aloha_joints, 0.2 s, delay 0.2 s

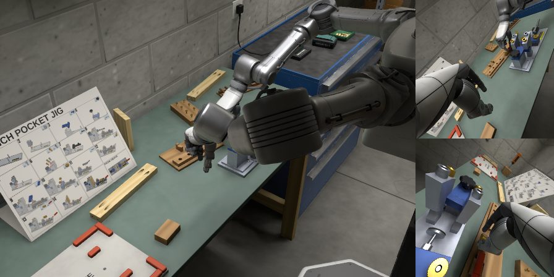R joints 71 41 -91 103 71 -32 5, 597 5 915, 0 0 -100, 23 97 0, 11, tips 15 31 134, 17 70 135, 7 47 80, -11 43 71. L joints 111 102 -145 139 43 -21 46, 470 347 1057, 0 0 -100, -82 57 0, 20, tips 14 -26 134, 17 -76 135, 7 -47 80, -11 -43 71. Torso joints 814. Base. Camera -51 1103 1806, 45 -67 -59, -83 -55 0
[1.946, 1.781, -2.525, 2.431, 0.747, -0.360, 0.801, 0.19, 0.014, -0.026, 0.134, 0.017, -0.076, 0.135, 0.007, -0.047, 0.080, -0.011, -0.043, 0.071, 1.246, 0.716, -1.581, 1.806, 1.235, -0.567, 0.095, 0.11, 0.015, 0.031, 0.134, 0.017, 0.070, 0.135, 0.007, 0.047, 0.080, -0.011, 0.043, 0.071, 0.814, 0.000, 0.000, 0.000]

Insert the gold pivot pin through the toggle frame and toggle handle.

[1.946, 1.781, -2.526, 2.431, 0.748, -0.360, 0.801, 0.19, 0.015, -0.026, 0.134, 0.017, -0.075, 0.135, 0.007, -0.047, 0.080, -0.011, -0.043, 0.071, 1.205, 0.686, -1.594, 1.748, 1.236, -0.534, 0.051, 0.10, 0.015, 0.031, 0.134, 0.016, 0.070, 0.135, 0.007, 0.047, 0.080, -0.011, 0.043, 0.071, 0.814, 0.000, 0.000, 0.000]
